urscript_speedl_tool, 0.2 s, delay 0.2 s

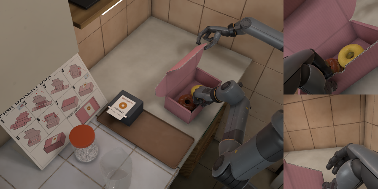R 301 943 1075, -61 68 -41, -65 -12 75, 28, tips 16 25 123, 26 70 125, 6 69 125, -13 40 66. L 272 1036 786, -2 100 2, 74 3 -68, 0, tips 18 -38 122, 24 -51 123, 6 -51 123, -14 -43 56. Base. Camera 1995, 0 78 63, 100 -1 0

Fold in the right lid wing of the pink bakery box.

speedl(in_tool([-0.002, 0.043, 0.002, 0.00, 0.00, 0.00]), a=5) # right
rq_move(180) # right
set_thumb([-0.001, -0.007, 0.004]) # right
set_index([0.000, 0.000, 0.000]) # right
set_middle([0.000, 0.000, 0.000]) # right
set_ring([0.000, 0.000, 0.000]) # right
speedl(in_tool([0.000, 0.000, 0.000, 0.00, 0.00, 0.00]), a=5) # left
rq_move(255) # left
set_thumb([0.000, 0.000, 0.000]) # left
set_index([0.000, 0.000, 0.000]) # left
set_middle([0.000, 0.000, 0.000]) # left
set_ring([0.000, 0.000, 0.000]) # left
set_base([0.000, 0.000, 0.00])
